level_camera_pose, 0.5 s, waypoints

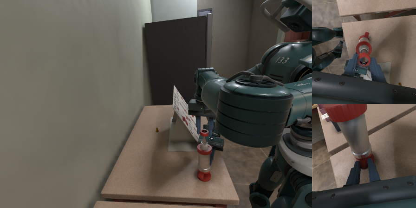R 178 510 538, -44 52 -74, -86 0 51, 19. L 155 325 503, 0 100 0, -90 0 44, 32. Base. Camera 555, -4 36 93, 100 10 0
R544628385456552426414500551019 L539581376500600500410500544032 B500500500

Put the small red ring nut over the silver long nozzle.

R545627385456552426414500551000 L539592376500600500410500544025
